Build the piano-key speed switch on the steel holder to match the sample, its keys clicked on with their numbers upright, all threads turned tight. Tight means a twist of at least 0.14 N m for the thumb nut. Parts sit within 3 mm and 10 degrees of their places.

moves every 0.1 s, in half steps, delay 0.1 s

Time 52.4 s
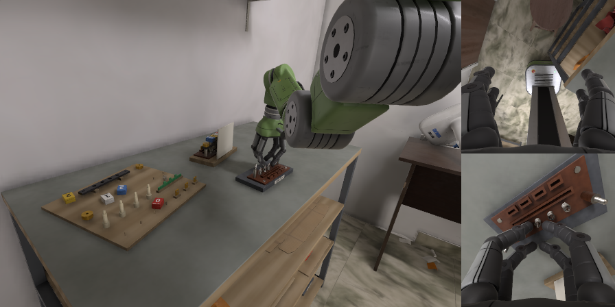C522 R535576433497600509406500466015t518484647i518515648m482510646r482489646e539522350 L436540268500600500517500598126t518574647i518426647m482426647r482574647e500504234

R496488498t501499499r500495500
R486472499503498501500t501500500
R456466501504494502500i500499500
R418472500507488503500i500499500
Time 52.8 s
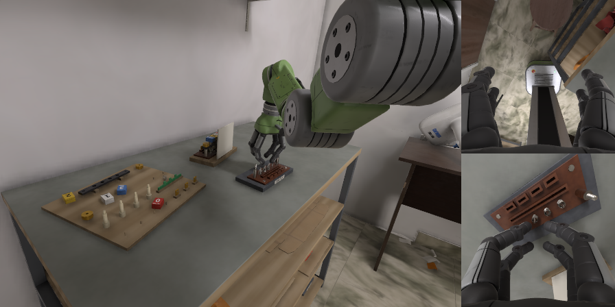C522 R529571433496599511407500464017t519484647i518516647m482515646r482484646e538521350 L436540268500600500517500598126t518574647i518426647m482426647r482574647e500504234

R387480498507484503500
R375488491507482503500
R374492485508482505500
R375496479509482507500
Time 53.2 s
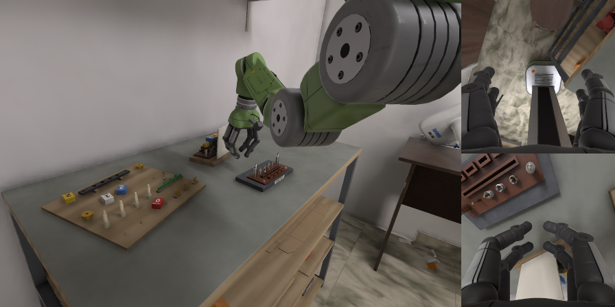C522 R503569431492599515412501452016t519484647i518516647m482516646r482484646e531522350 L436540268500600500517500598126t518574647i518426647m482426647r482574647e500504234

R378498471509482507500
R381498465509482507500
R381502457509482507500
R382506452507482508500
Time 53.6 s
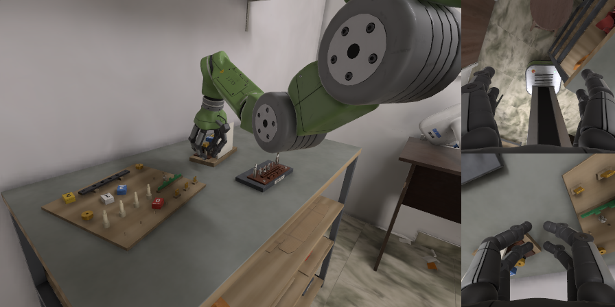C522 R481570426488597519418501443016t519484647i518516647m482516646r482484646e525523347 L436540268500600500517500598126t518574647i518426647m482426647r482574647e500504234

R389510448507480508500
R399514444507482508500
R419518451504484507500
R445522463503490505500
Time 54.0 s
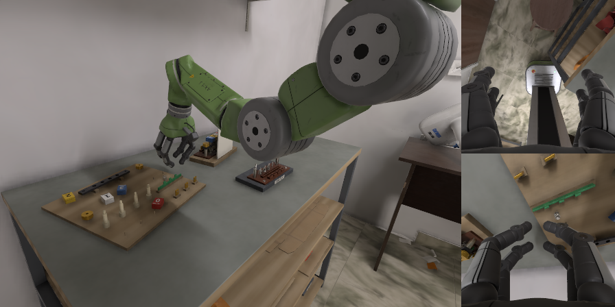C522 R458573414481596521426501432016t519484647i518516647m482516646r482484646e520524343 L436540268500600500517500598126t518574647i518426647m482426647r482574647e500504234

R473520479502494503500
R491510489
hold
hold
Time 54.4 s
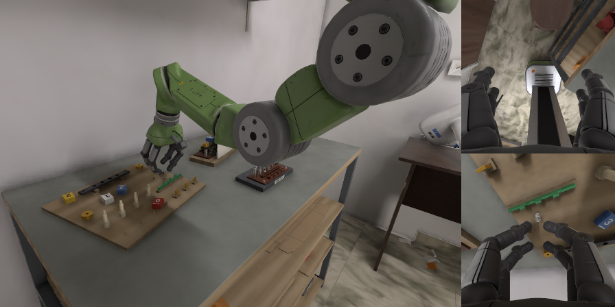C522 R456576413480596522428500431016t519484647i518516647m482516646r482484646e520525342 L436540268500600500517500598126t518574647i518426647m482426647r482574647e500504234

R502508499t500499500i500502500m500502500r500498500
R502518499
R502522499
R501516497
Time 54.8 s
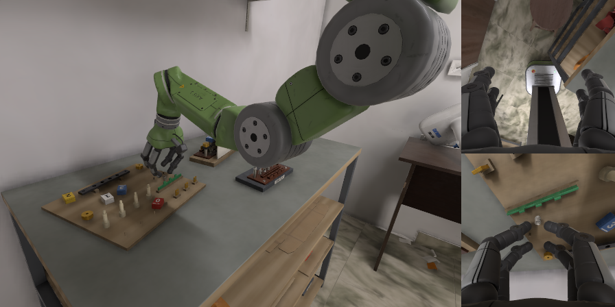C522 R456579413480596521427500431019t519483647i518517647m482517646r482482646e520526342 L436540268500600500517500598126t518574647i518426647m482426647r482574647e500504234

R502510499
R502504499
hold
hold
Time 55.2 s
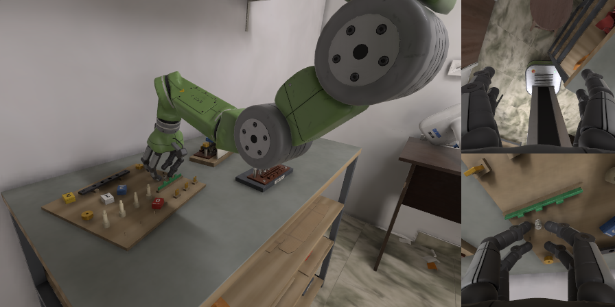C522 R456581413480596521428500431019t519483647i518518647m482517646r482482646e520526342 L436540268500600500517500598126t518574647i518426647m482426647r482574647e500504234

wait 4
R502498496
hold
hold
hold
Rt500505500i500495500m500495500r500504500
hold
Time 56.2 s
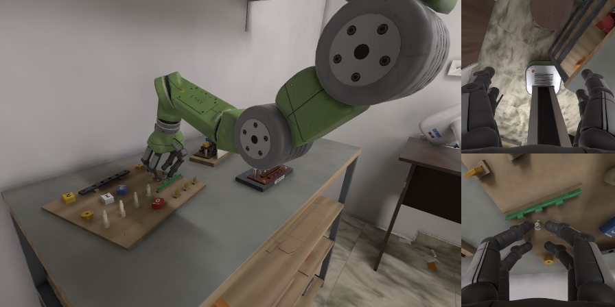C522 R456581413480596521428500431018t519484647i518517647m482517646r482483646e520526342 L436540268500600500517500598126t518574647i518426647m482426647r482574647e500504234

Rt500505500i500495500
Rt500505500i500495500m500495500r500504500
Rt500505500i500494500m500495500r500504500
Rt500500499i500499499m500495500r500504500
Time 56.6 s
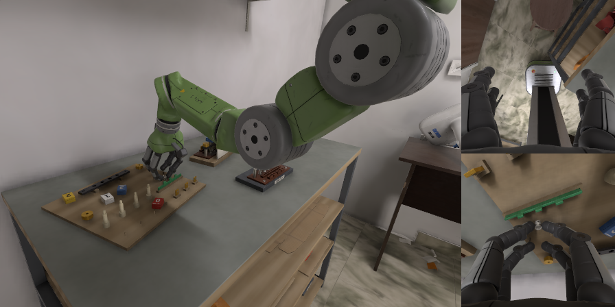C522 R456580413480596521428500431008t519489647i518513648m482511647r482487646e520526342 L436540268500600500517500598126t518574647i518426647m482426647r482574647e500504234

Rt500499499m500495500r500504500
Ri500500499m500495500r500504500
Rr500504500
Rr500504500
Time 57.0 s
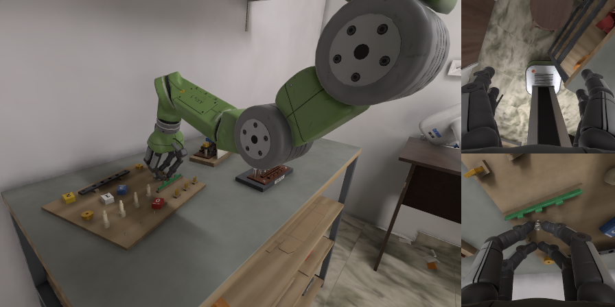C522 R456581413480596521428500431010t519487647i518513647m482506647r482491646e520526342 L436540268500600500517500598126t518574647i518426647m482426647r482574647e500504234

Ri500499500r500501500
R501498497t500504499i500493498m500493497r500505498
R502482499t500505498i500492497m500492496r500506497
R505456501500498500500t500505498
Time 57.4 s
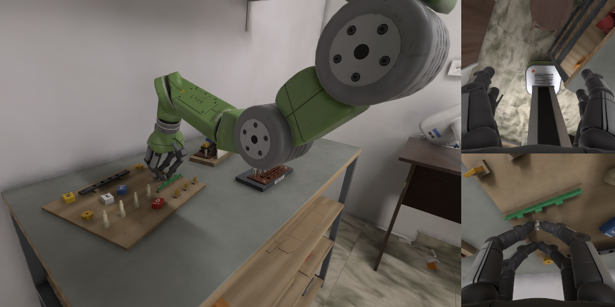C522 R456578413480596521428500431007t519488646i518511646m482505646r482492646e520526342 L436540268500600500517500598126t518574647i518426647m482426647r482574647e500504234

R526434517500490500500t500505498m500493497r500506497
R559428539500478500500
R591436557500470500500
R611452564500466500500
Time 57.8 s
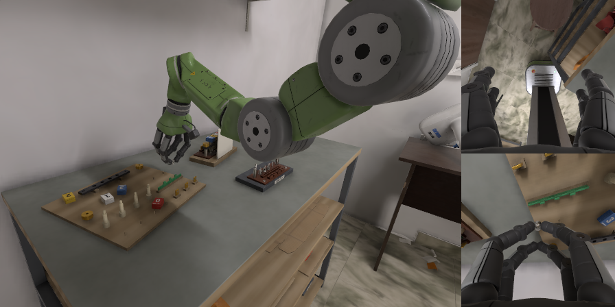C522 R466566420477595519437500422007t519489646i518511646m482505646r482492646e523523345 L436540268500600500517500598126t518574647i518426647m482426647r482574647e500504234

R623468561499464498500
R628480554499464498500
R632488542500466500500
R637492534502466499500
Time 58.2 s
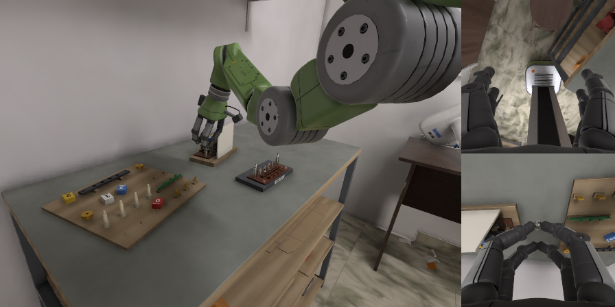C522 R492562431472595512459500409007t519489646i518511646m482505646r482492646e530520351 L436540268500600500517500598126t518574647i518426647m482426647r482574647e500504234

R640496523502464499500
R641504513501464497500
R639512505499464498500
R635522496499464498500
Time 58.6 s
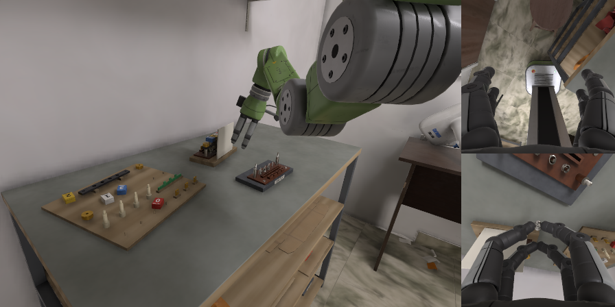C522 R520563435470595505483500401007t519489646i518511646m482505646r482492646e539517356 L436540268500600500517500598126t518574647i518426647m482426647r482574647e500504234

R610530490501470497500e535484507 Le498502501
R574536488501480497500
R537530492501488497500
R515516493
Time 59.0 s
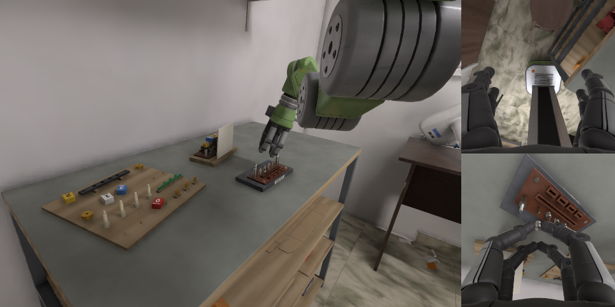C522 R537570433470595500499500400007t519489646i518511646m482505646r482492646e545515357 L436540268500600500517500598126t518574647i518426647m482426647r482574647e500504234

hold
hold
hold
R502502499
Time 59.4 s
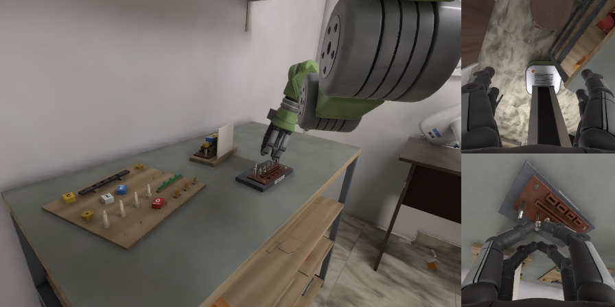C522 R537570433471596500500500400007t519489646i518511646m482505646r482492646e545516356 L436540268500600500517500598126t518574647i518426647m482426647r482574647e500504234

R503506498
R503506498
R502506499
R501508497
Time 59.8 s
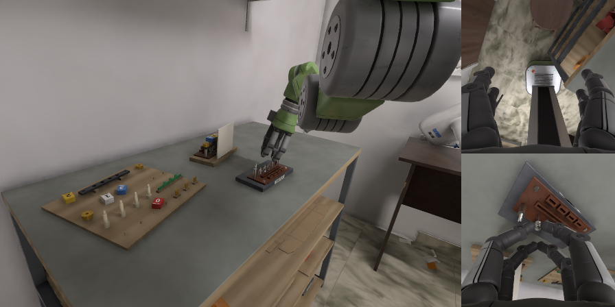C522 R537572433471596500500500400007t519489646i518511646m482505646r482492646e545516356 L436540268500600500517500598126t518574647i518426647m482426647r482574647e500504234

R501508497
R501504497
R502500499
hold
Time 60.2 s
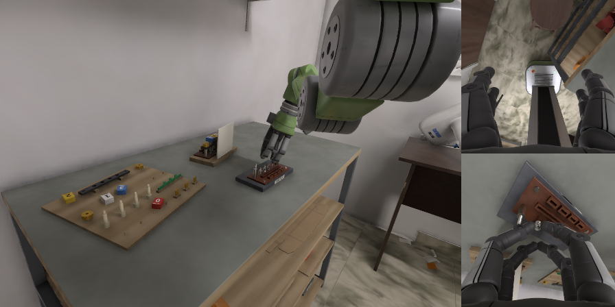C522 R537573433471596500500500400007t519489646i518511646m482505646r482492646e545516356 L436540268500600500517500598126t518574647i518426647m482426647r482574647e500504234

hold
R502510496t500504499i500496499m500495498r500505498
R501518497t500501499i500498499m500498499r500502499
R501514497t500499500i500501500m500501500r500499500
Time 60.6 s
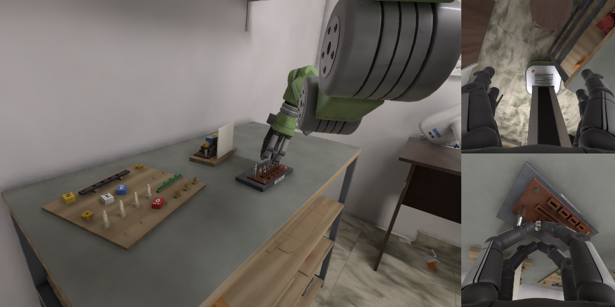C522 R537575433471596500500500400008t519489646i518512647m482505647r482492646e545517356 L436540268500600500517500598126t518574647i518426647m482426647r482574647e500504234

R502504499501500502500t500498500i500501500m500501500r500499500
Rt500498500i500502500m500502500r500498500
Rt500497500i500502500m500503500r500497500
R501496497t500497500i500504500m500504500r500496500
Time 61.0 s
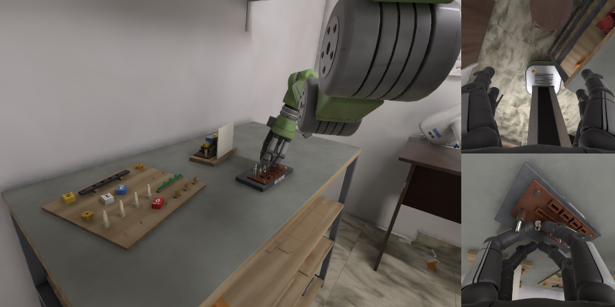C522 R537576433470595500500500400012t519486646i518514647m482507647r482490646e545517356 L436540268500600500517500598126t518574647i518426647m482426647r482574647e500504234

R501492497t500499500i500502500m500508500r500495500
R494476494500496500500m500508500r500496500
R482458490500490500500r500497500
R449450473500474500500
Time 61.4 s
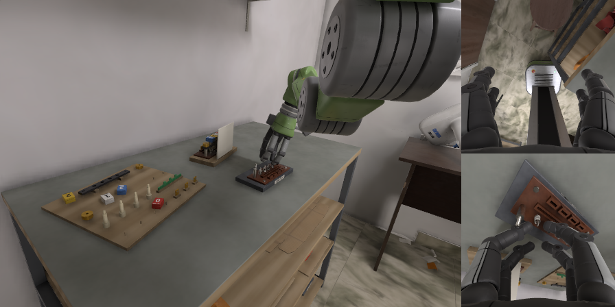C522 R535570432471596499504501400015t519485646i518516647m482515647r482485646e544516356 L436540268500600500517500598126t518574647i518426647m482426647r482574647e500504234

R415454456500460500500t500499500
R393468443500450500500
R386480438498448501500
R384490432498448501500
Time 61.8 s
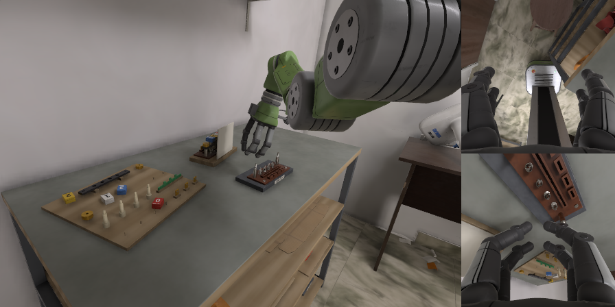C522 R516565422473596491534501406016t519484646i518516647m482516647r482485646e538515351 L436540268500600500517500598126t518574647i518426647m482426647r482574647e500504234

R389494429498448501500
R394498424498450501500
R393502420498452501500
R397508415498452501500
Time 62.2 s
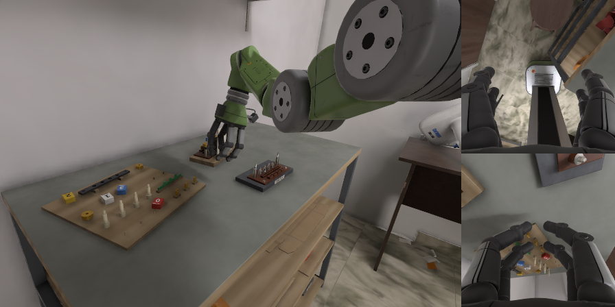C522 R493564407478596482564500424016t519484646i518516647m482516647r482484646e531514345 L436540268500600500517500598126t518574647i518426647m482426647r482574647e500504234

R401514413498452501500
R409522415499454503500
R421530419499458503500
R444534438499470503500
